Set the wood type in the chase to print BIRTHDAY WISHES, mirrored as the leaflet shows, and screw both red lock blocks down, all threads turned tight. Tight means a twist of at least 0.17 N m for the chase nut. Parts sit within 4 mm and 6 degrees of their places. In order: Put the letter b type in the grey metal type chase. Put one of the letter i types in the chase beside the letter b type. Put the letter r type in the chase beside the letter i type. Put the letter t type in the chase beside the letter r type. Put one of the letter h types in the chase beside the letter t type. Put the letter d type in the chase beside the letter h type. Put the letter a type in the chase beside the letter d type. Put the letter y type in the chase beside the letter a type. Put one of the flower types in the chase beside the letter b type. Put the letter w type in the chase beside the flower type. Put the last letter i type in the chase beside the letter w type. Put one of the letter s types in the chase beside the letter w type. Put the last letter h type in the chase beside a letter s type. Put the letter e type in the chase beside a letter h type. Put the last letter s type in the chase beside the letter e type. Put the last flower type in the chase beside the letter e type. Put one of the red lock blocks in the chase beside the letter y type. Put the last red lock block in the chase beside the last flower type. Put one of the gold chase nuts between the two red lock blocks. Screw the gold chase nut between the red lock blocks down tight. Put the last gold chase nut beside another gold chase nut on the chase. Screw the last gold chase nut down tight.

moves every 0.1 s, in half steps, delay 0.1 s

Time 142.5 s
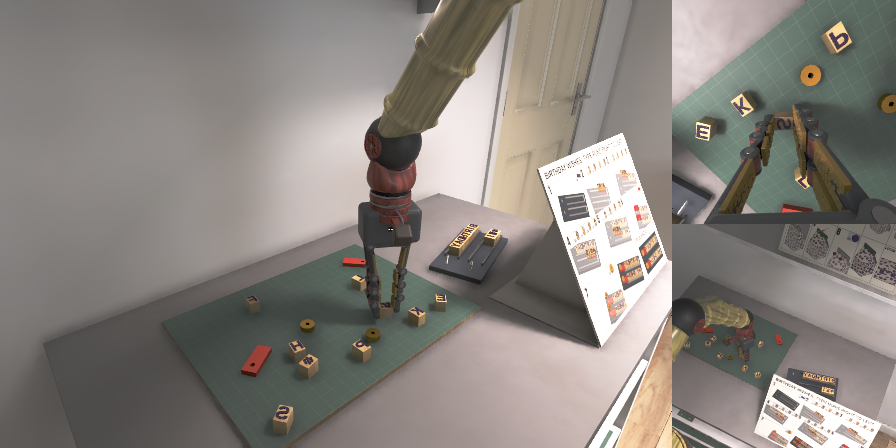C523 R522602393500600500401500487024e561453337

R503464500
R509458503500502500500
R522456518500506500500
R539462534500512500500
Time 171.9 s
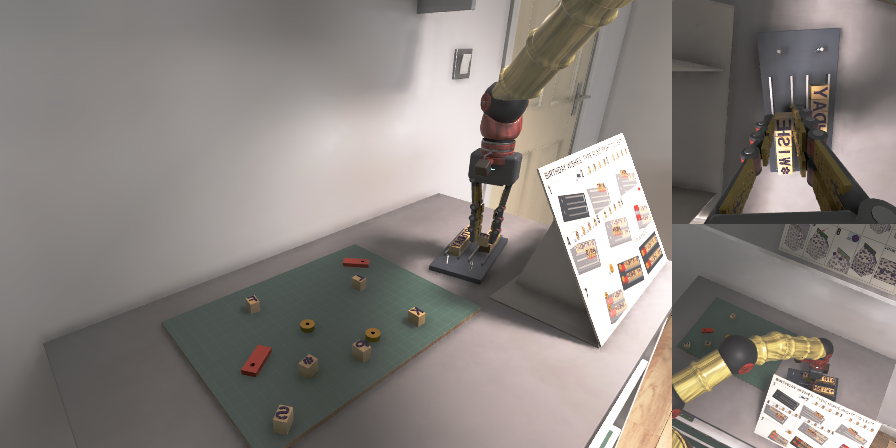C523 R582596447500600499418500557024e594465362

R503506497
R504502496
R503504494
R501506496
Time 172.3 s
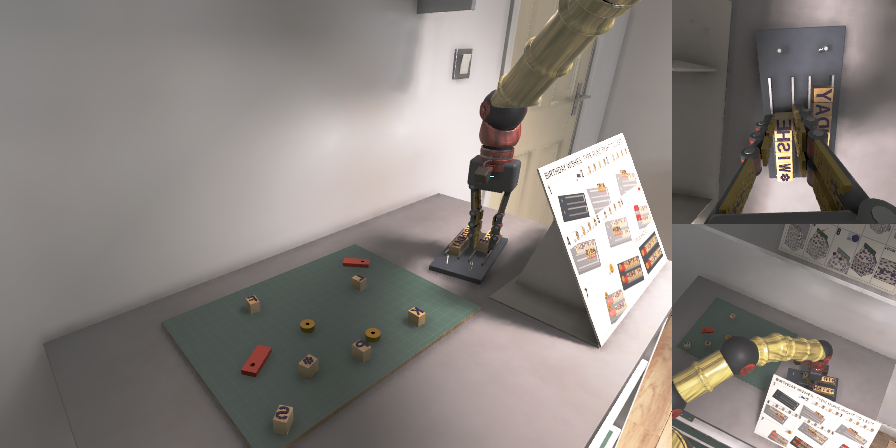C523 R582598447500600499418500557024e594466363

R501506499
R501504501
R501502501
R503498500
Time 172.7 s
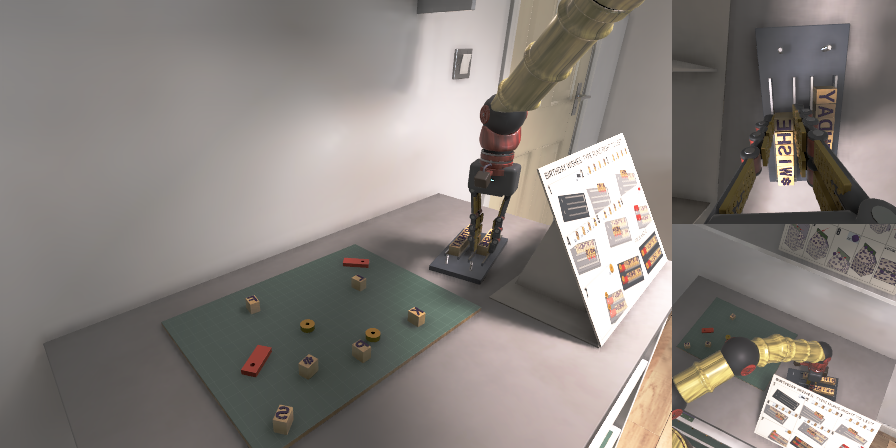C523 R583601447500600499418500557024e594468364

hold
hold
hold
R500498497501500501510
hold
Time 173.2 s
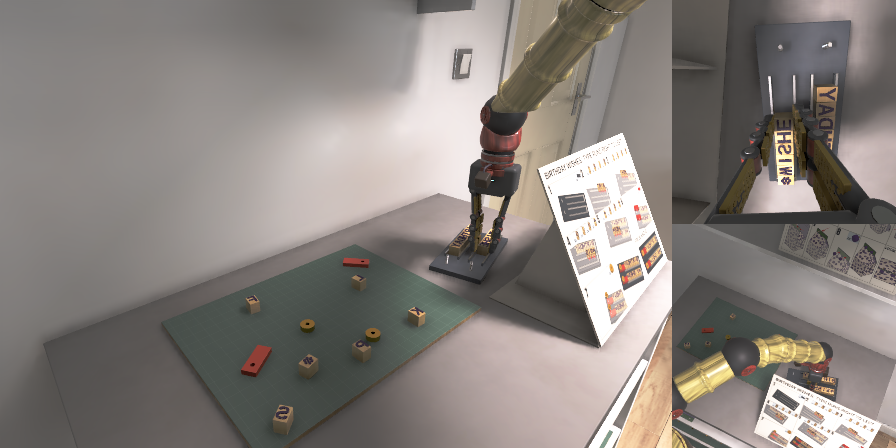C523 R583601447500600500418500557024e595468364

hold
hold
hold
R500494497
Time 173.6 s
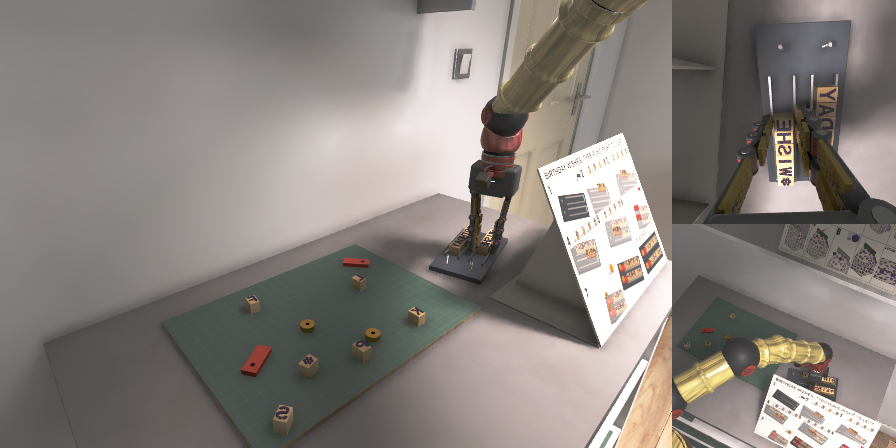C523 R583601447500600500418500557030e595468364

hold
hold
hold
R500488497
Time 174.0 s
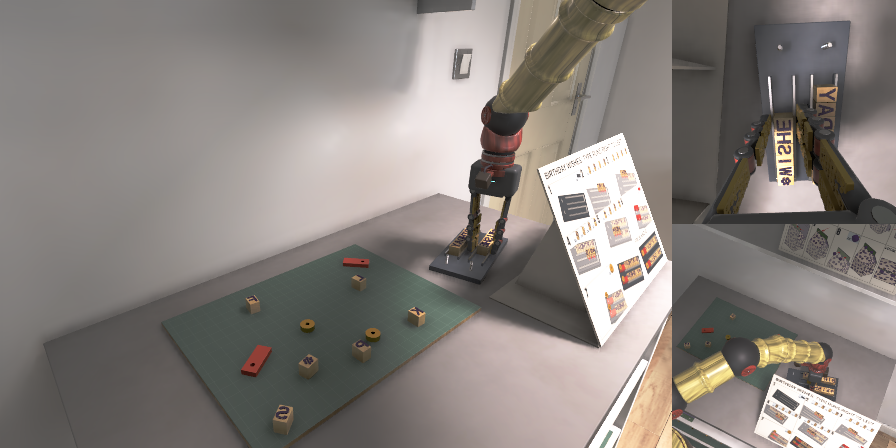C523 R583601447500600500418500557034e595468364

R500480497
R498472496
R494468489500496500500
R478470474500488500500
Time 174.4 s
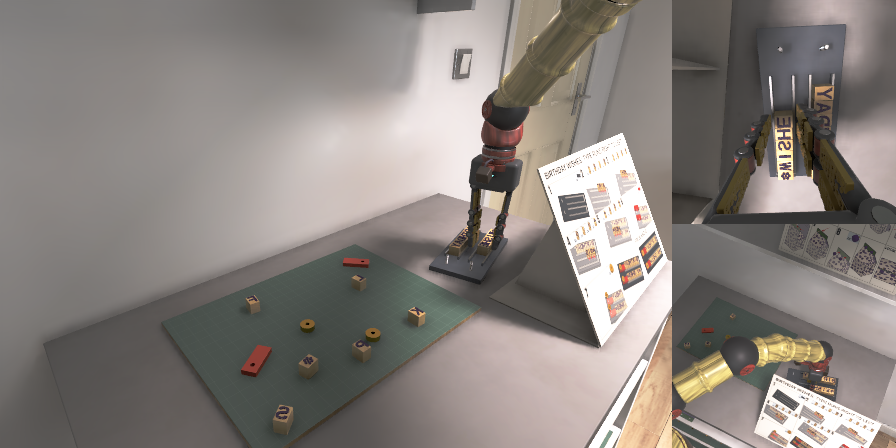C523 R583597447499600500418499557034e595466363

R460478455499478499500
R440486433501468499500
R424492415500458500500
R416496402500454500500
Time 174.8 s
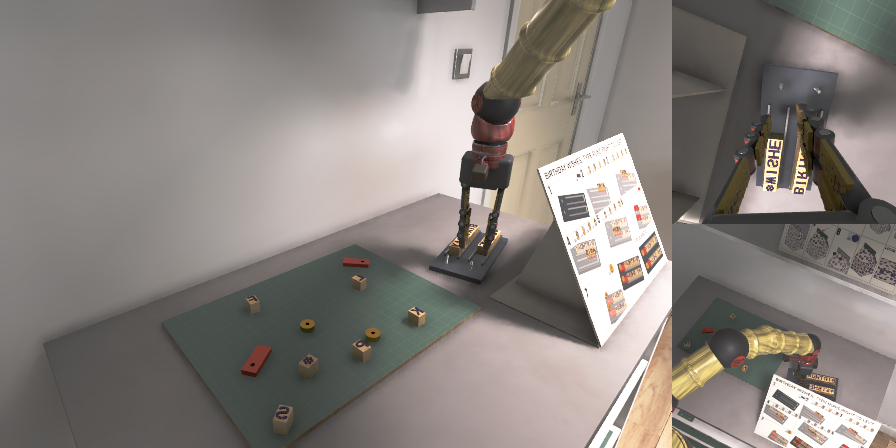C523 R572594436500600501408500540034e590459357

R416496402500452500500
R413496402497452500500
R413498402497452500500
R413498402499452501500
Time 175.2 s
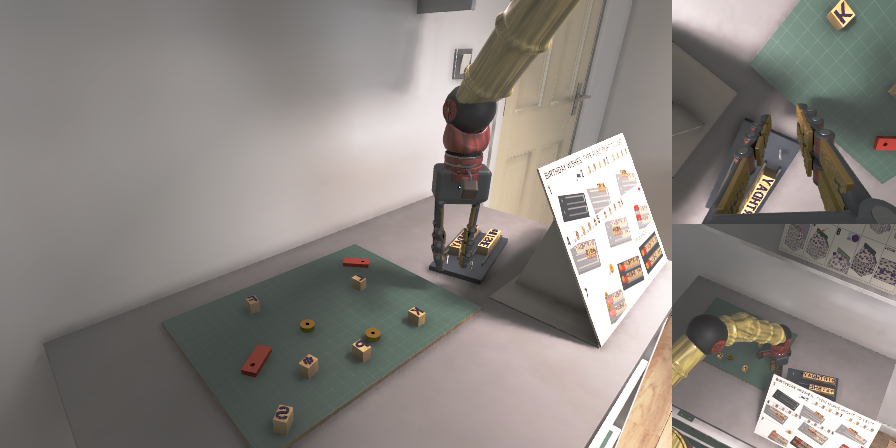C523 R554594415500600501400500505034e581451346

R412496401499452501500
R412496401499452501500
R413498400497452500500
R413496402497450500500
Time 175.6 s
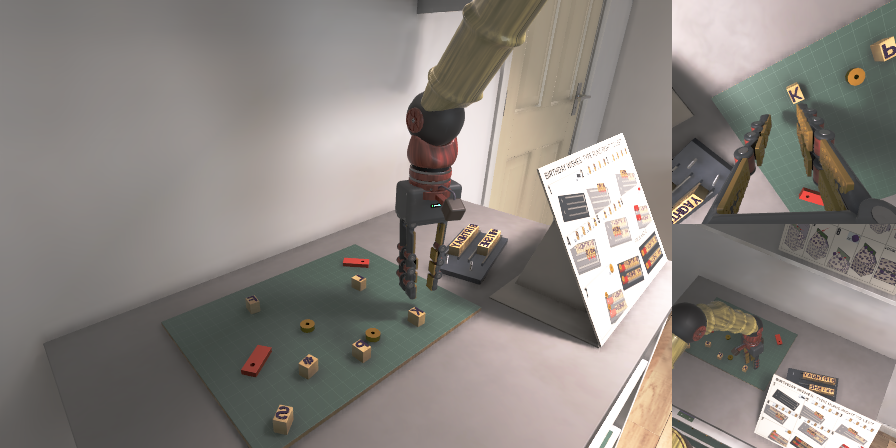C523 R535594394500600501405500469034e571445335

R412496404499450501500
R412498401499452501500
R412496401499452501500
R413496402499452501500
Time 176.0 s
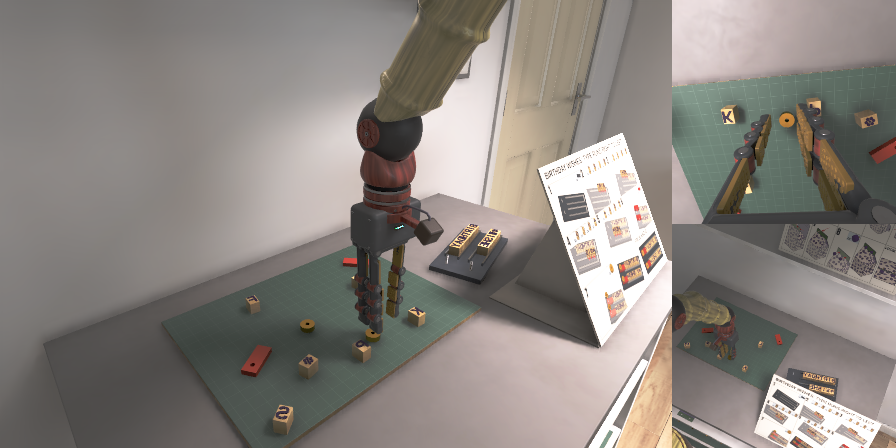C523 R518594376501600501420501441034e561443324

R413496402499452501500
R413498402499452501500
R413498405499452501500
R421496415497456503500
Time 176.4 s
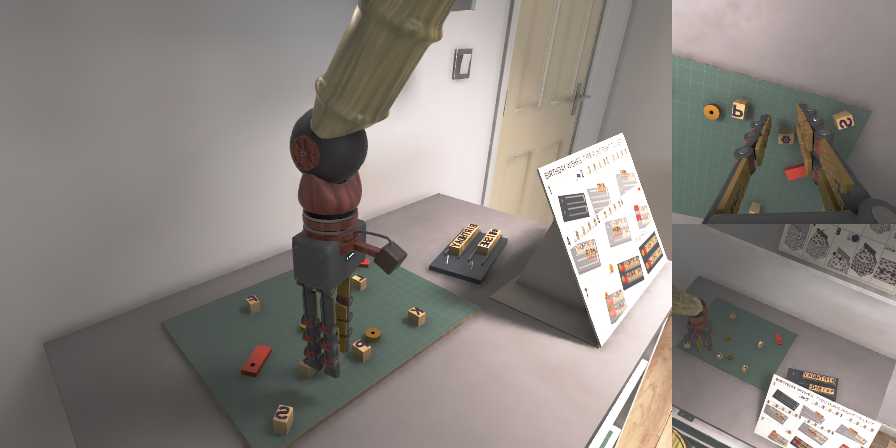C523 R497594352501600501450501413034e551443313

R432496426497464503500
R453498448499474501500
R474500470497484500500
R488498489
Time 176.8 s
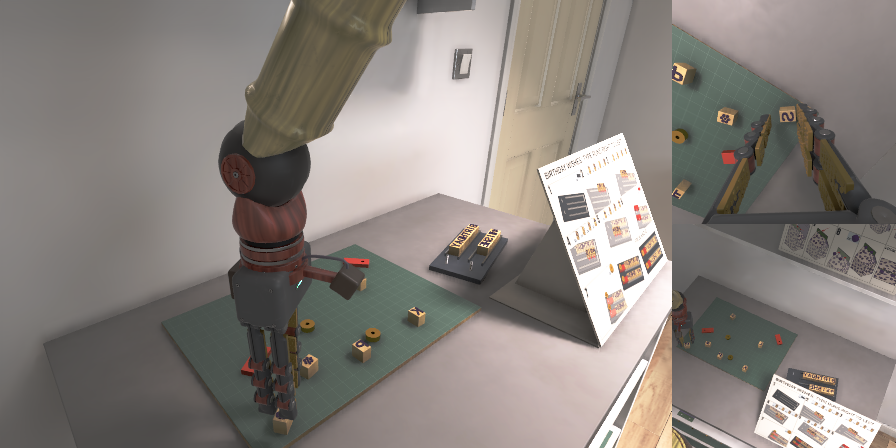C523 R484594338501600501473501404034e543444305

R499496499499498501500
hold
hold
hold
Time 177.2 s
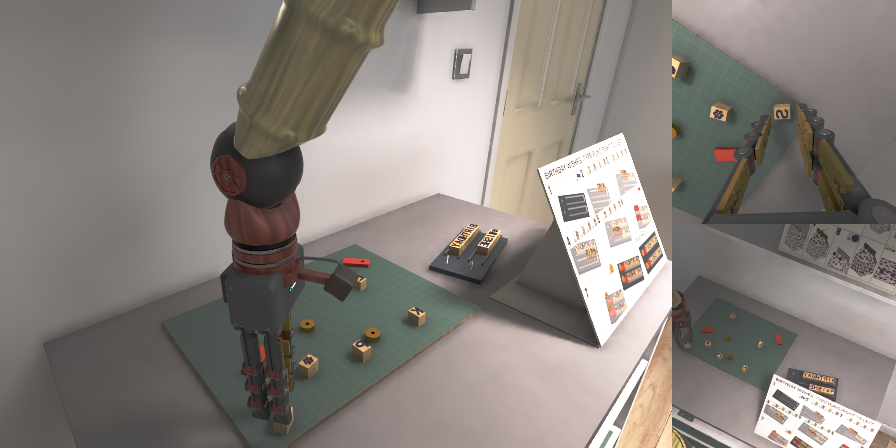C523 R483594337500600500474500403034e542444304

hold
R503498503
Re492500509
R503496503
hold
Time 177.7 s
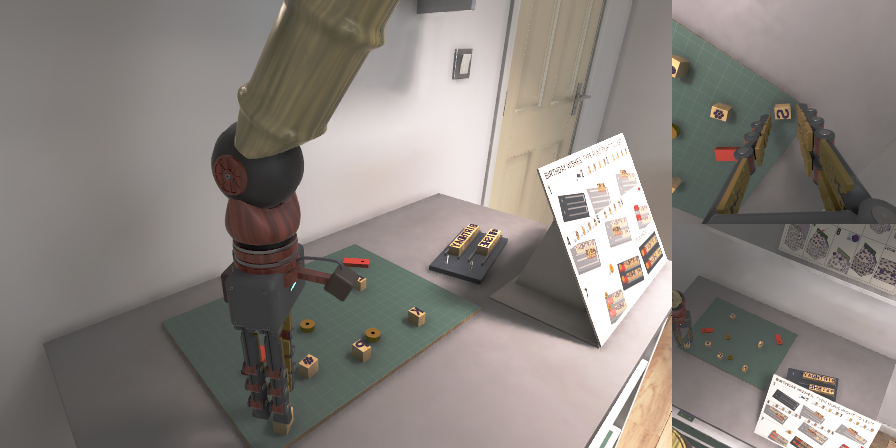C523 R483594337500600500474500403034e542444305

hold
hold
R506506500
R506518500
R506528500
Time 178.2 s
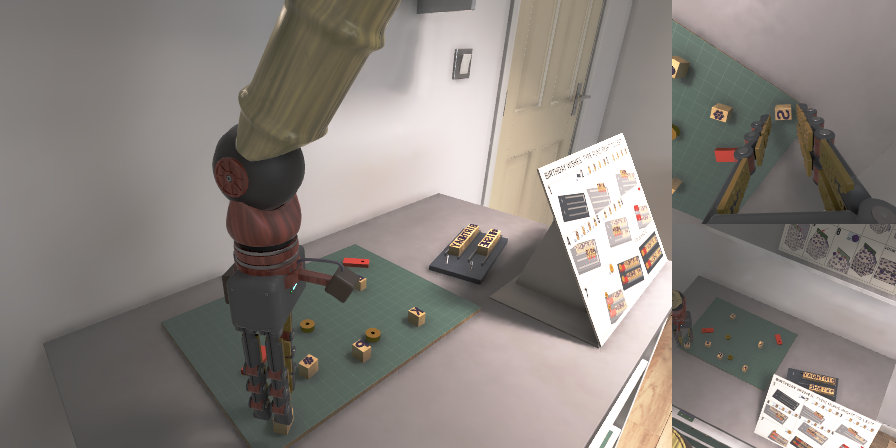C523 R484596337500600500474500403034e542444305

R503528500
R503522500
R503514500
R503506500
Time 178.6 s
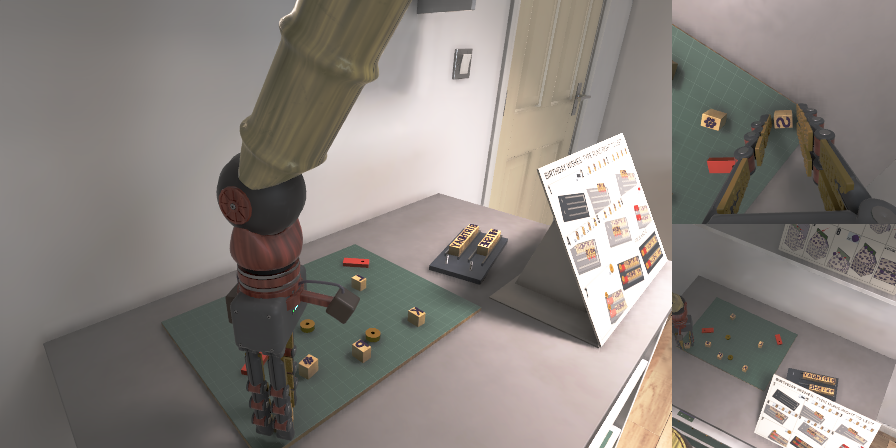C523 R484602337501600500474500403034e539448306

hold
hold
R503496500499500501487
hold
R503496500500500500500
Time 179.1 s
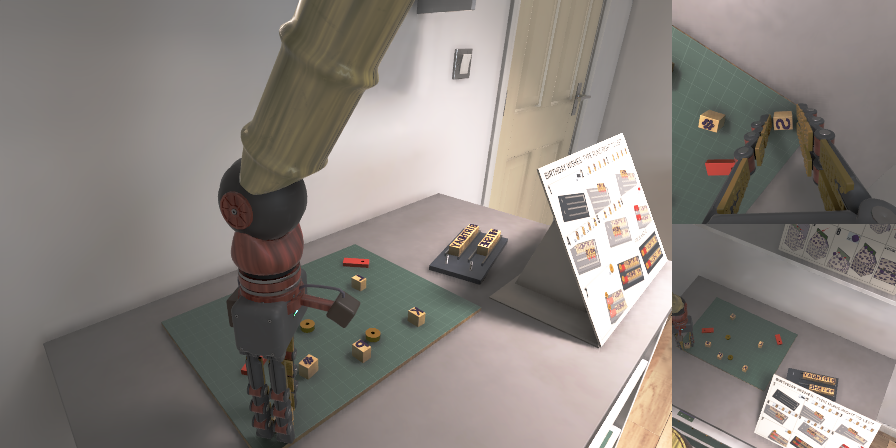C523 R484602337500600500474500403034e539449307

R503496500
hold
hold
hold
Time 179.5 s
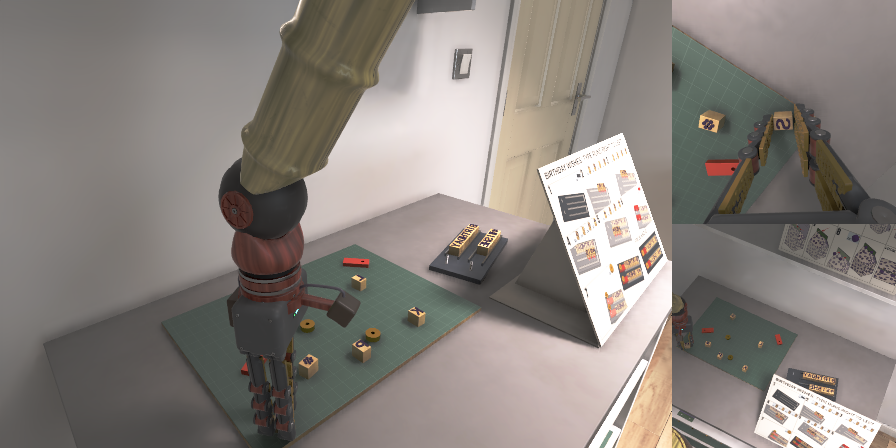C523 R484602337500600500474500403024e539449307

hold
R503496500500500500496
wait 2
R503488500
R503478500
R504464501
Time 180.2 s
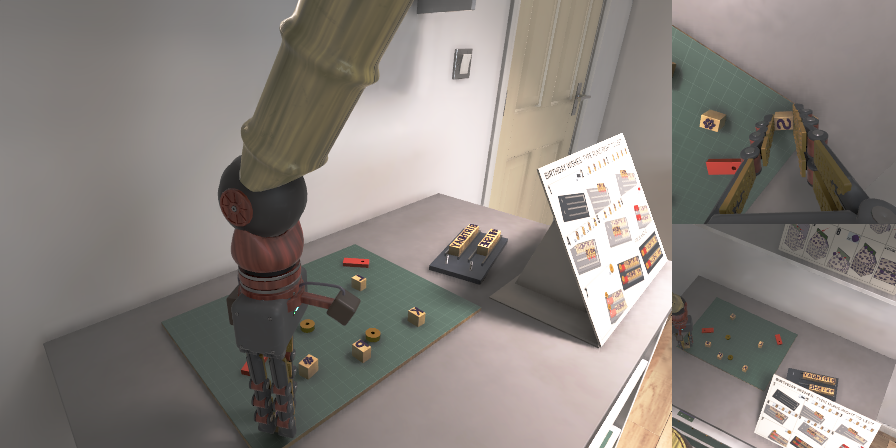C523 R484602337500600500474500403024e539448307

R509456505500498500500
R521456522500494500500
R537464540500488500500
R559476560500480500500
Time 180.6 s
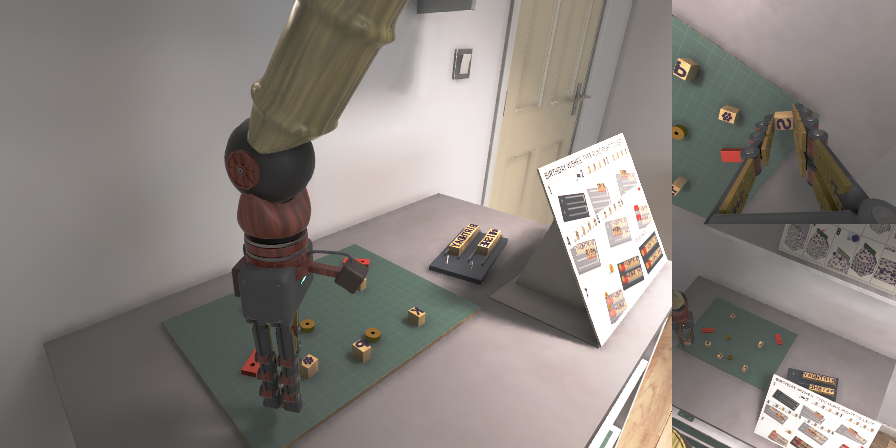C523 R486593340500600500478500403024e544443306

R575486578500474500500
R584494589500472500500
R587498592501470499500
R588498593501468499500
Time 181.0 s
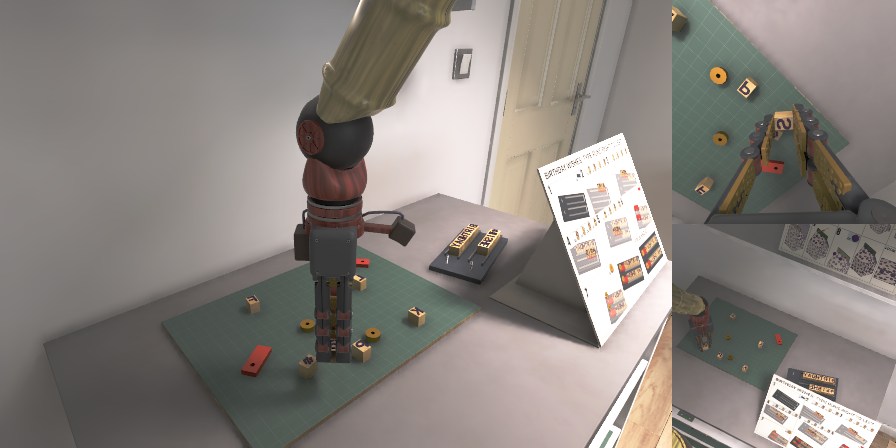C523 R502591358499600499497499400024e553440313

R589498592501468499500
R588498593503470497500
R589498595503470497500
R588498593501468499500
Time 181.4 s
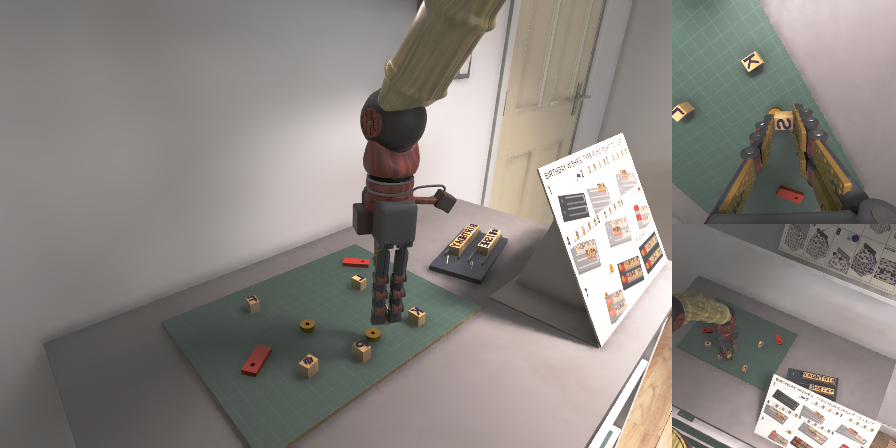C523 R518591375499600499517499401024e562441324

R588496593501468499500
R588498593503470497500
R588496593504470498500
R589498592501468499500
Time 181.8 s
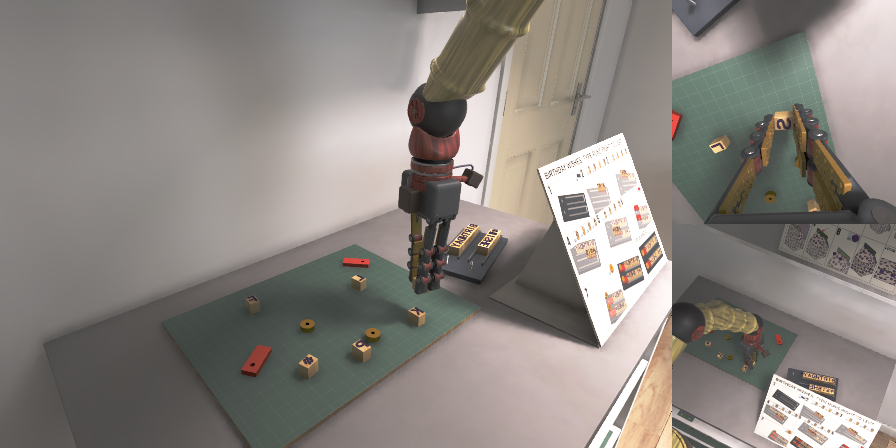C523 R537591396500600499540499408024e572444334

R588496593501468499500
R587498592501470499500
R587498592501470499500
R587498592504468498500
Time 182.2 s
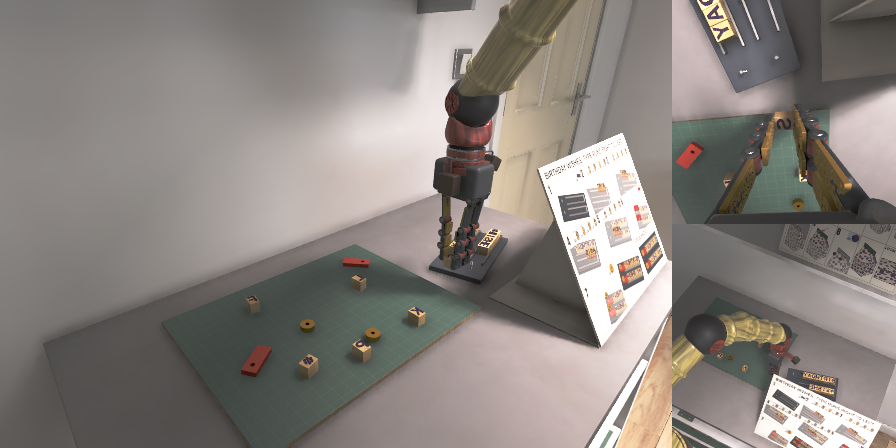C523 R556591416499600499560499420024e581449345

R585498591504468498500
R576502579501472499500
R565506569501476499500
R545508548501484499500
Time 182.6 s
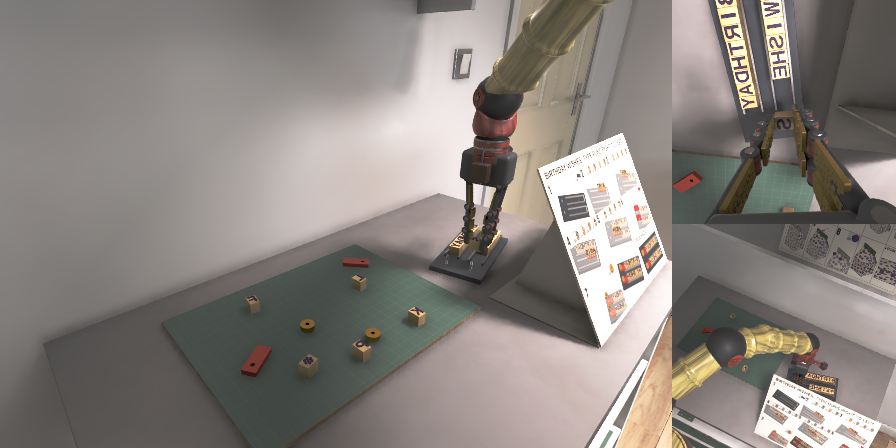C523 R576592437499600499578500437024e591457355

R528506529503490500500
R512500511
hold
R500494497501500499500
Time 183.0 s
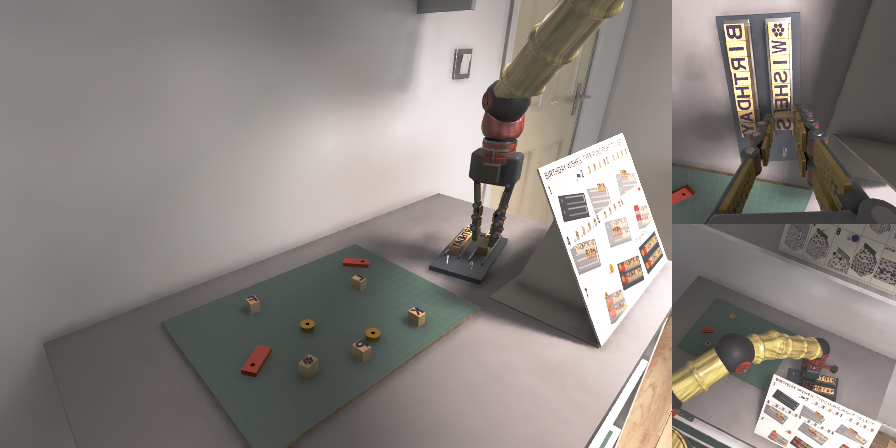C523 R581594443499600499582500443024e594461360

hold
hold
hold
R500496497
R498496496
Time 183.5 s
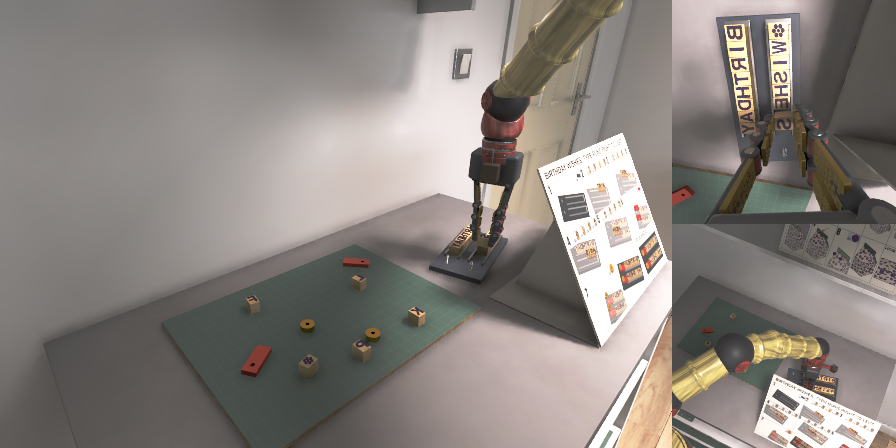C523 R581594443500600500582500443024e594461360

R498496493
hold
hold
hold
R499504499
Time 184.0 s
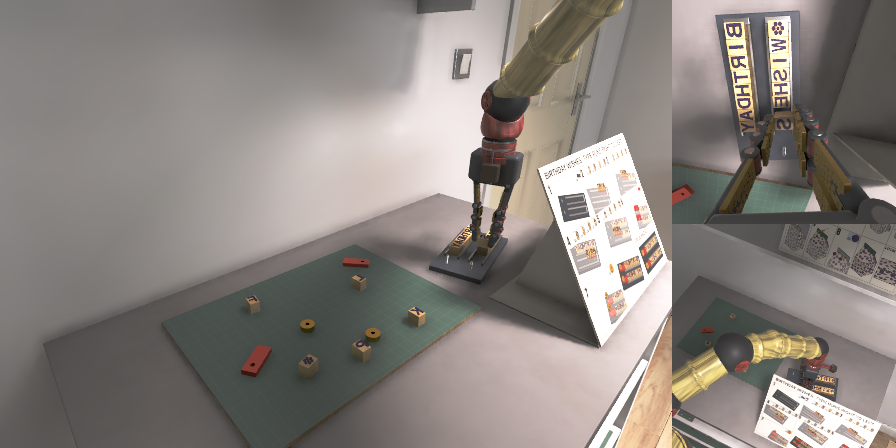C523 R581594443500600500582500443024e594461359

R499514499
R500518497
R501514496
R500508497
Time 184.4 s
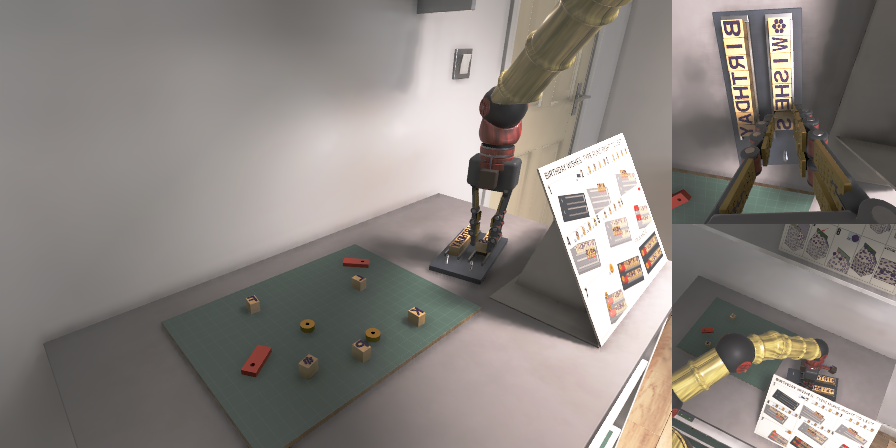C523 R581597443500600500582500443024e593463360

R497504497
R497504497
R500506497
R501506499
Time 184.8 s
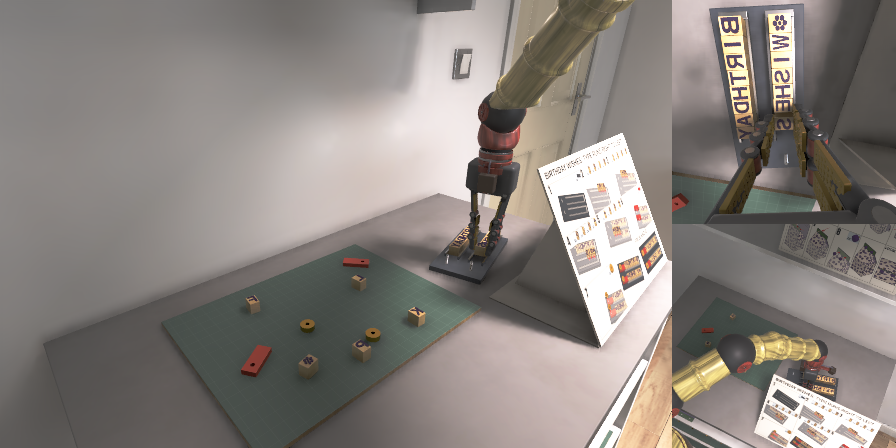C523 R580599443500600500582500443024e593464361

R503504500
R501502501
R501500501
hold
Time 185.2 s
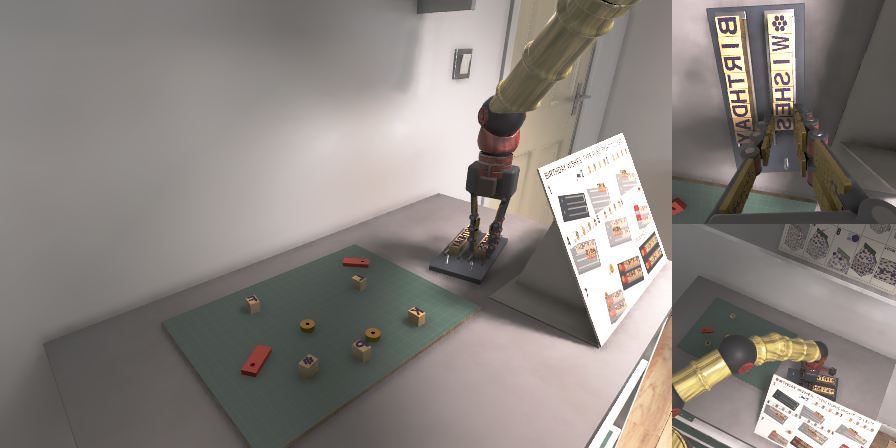C523 R580601444500600500582500443024e593466362

R501496499
hold
hold
R500496497500500500510
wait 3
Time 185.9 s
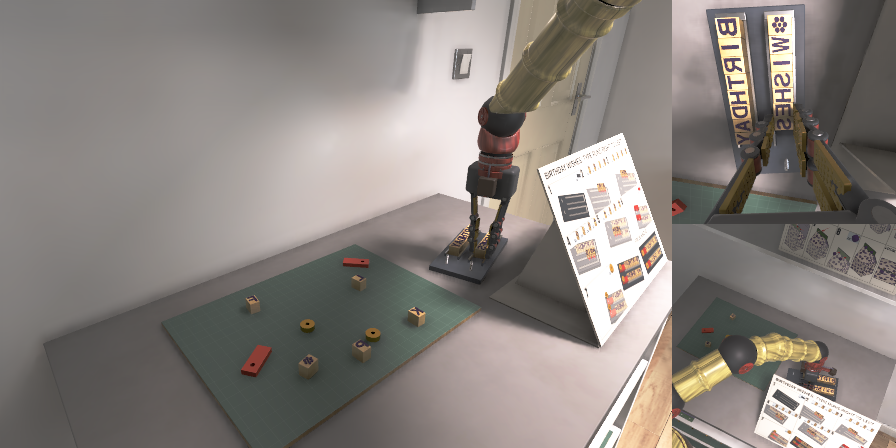C523 R581601444500600500582500443024e593466362

hold
hold
hold
hold
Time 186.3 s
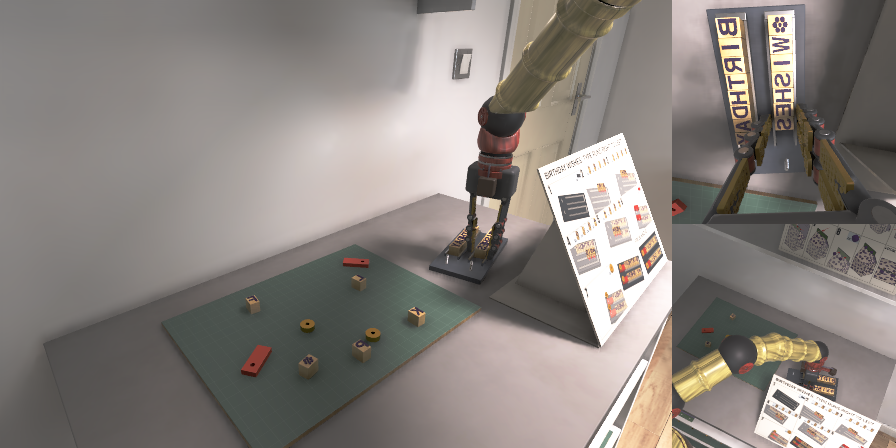C523 R581601444500600500582500443034e593466362

R500488497
R500480497
R498470496500502500500
R494468489500504500500
R479470478500510500500
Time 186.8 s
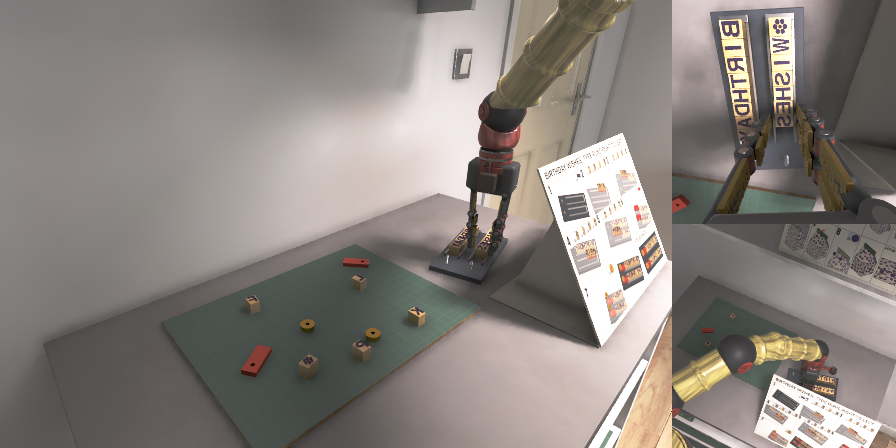C523 R580598444500600500582500442034e593464361

R460478460500520500500
R439488443500530500500
R424494426500538500500
R417496419500542500500
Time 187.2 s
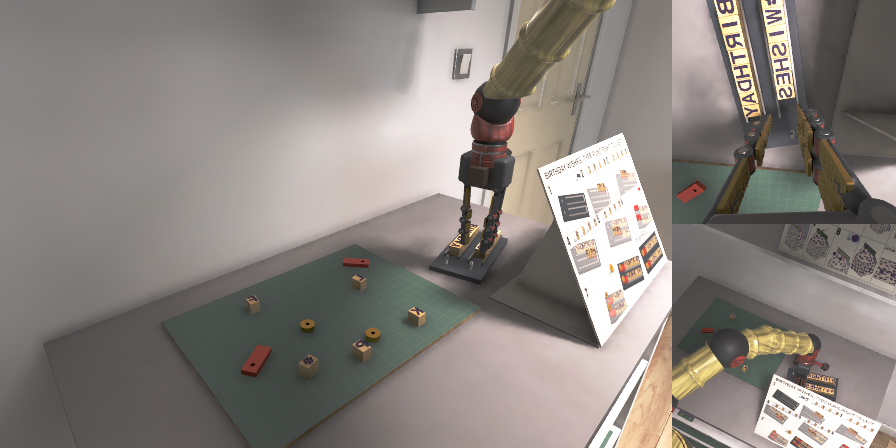C523 R574594438500600500575500434034e589458356

R414496417500544500500
R412496418499544501500
R414496417499544501500
R414496417500544503500
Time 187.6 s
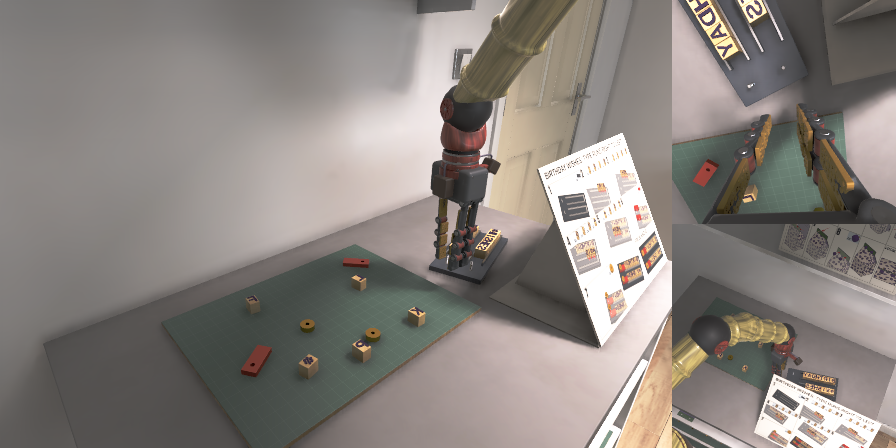C523 R554594419501600500546500411034e579452347

R412496415499544501500
R414496417499544501500
R412496418499544501500
R414498417499544501500
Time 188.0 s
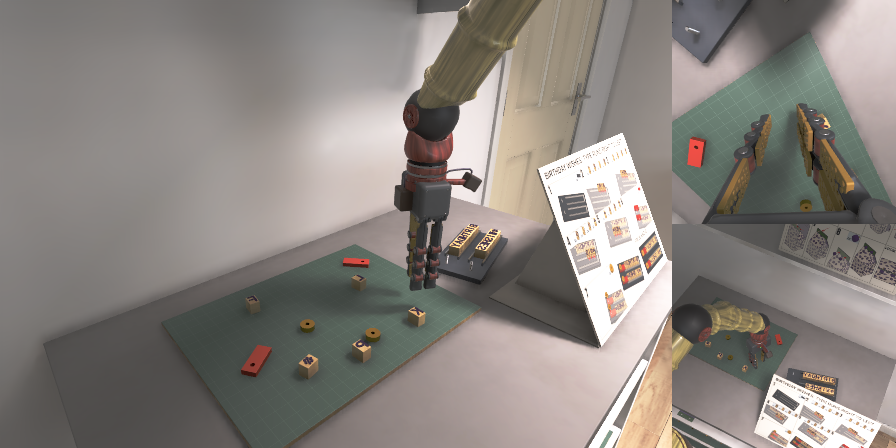C523 R537594403500600500519500402034e570448338

R412496418499544501500
R412496415499544501500
R411496417500544503500
R412496418500544503500
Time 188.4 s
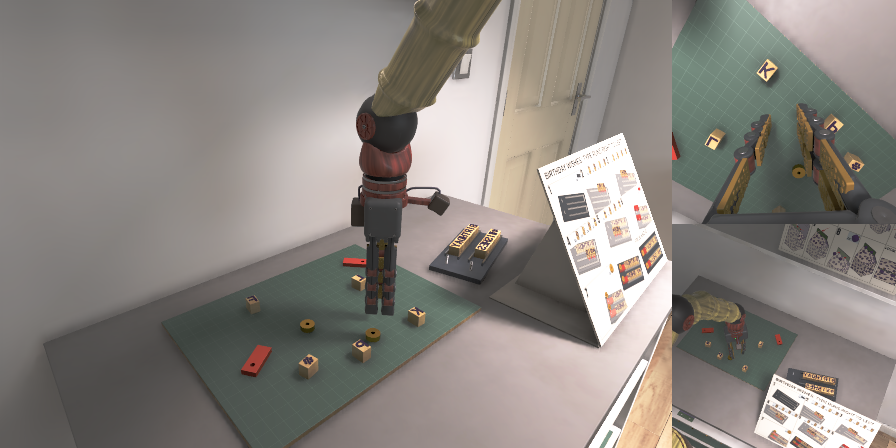C523 R516594383501600500482500402034e560446328

R415496418499544501500
R421498426499540501500
R433500437499534501500
R453500456497524503500
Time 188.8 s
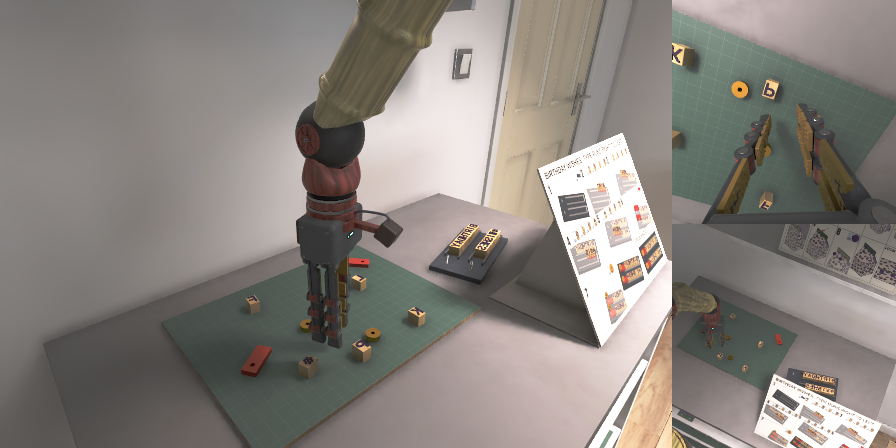C523 R498594366501600501451501413034e550446319

R474498475497516503500
R490498490
hold
hold
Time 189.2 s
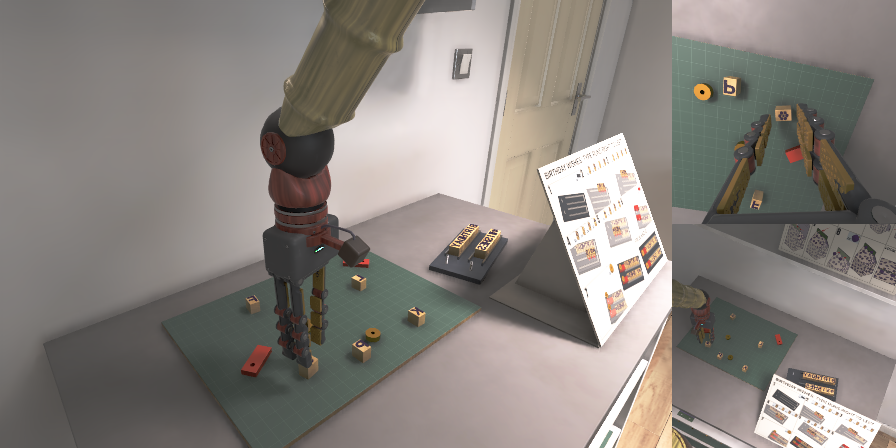C523 R490594360500600500440500420034e546447316

R503496500
hold
hold
R504498501
R506498503
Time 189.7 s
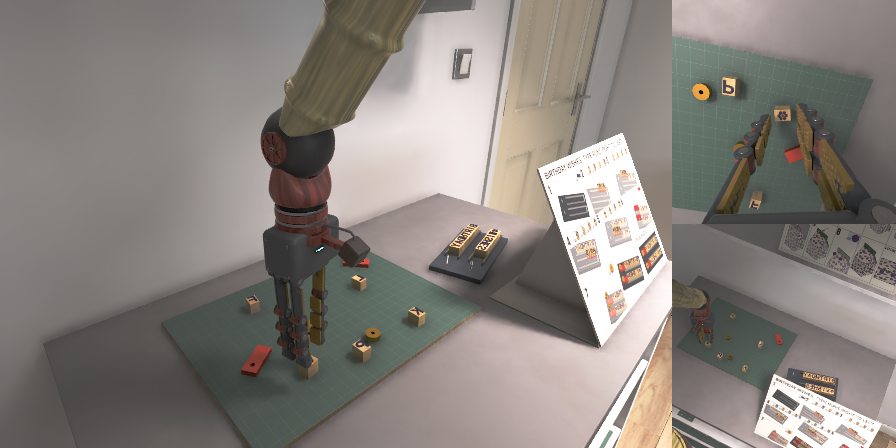C523 R490594359500600500440500420034e546447316

hold
hold
hold
R501506501
R500516500
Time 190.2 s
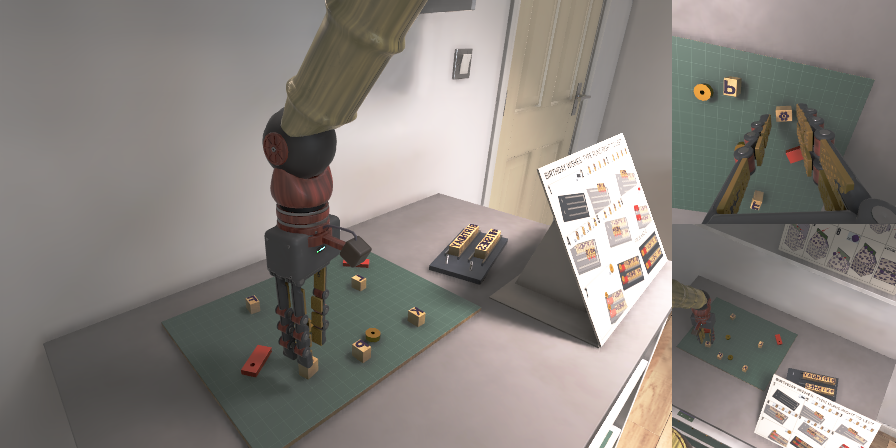C523 R490595360500600500440500420034e546447316

R501526501
R501526501
R503522500
R503514500
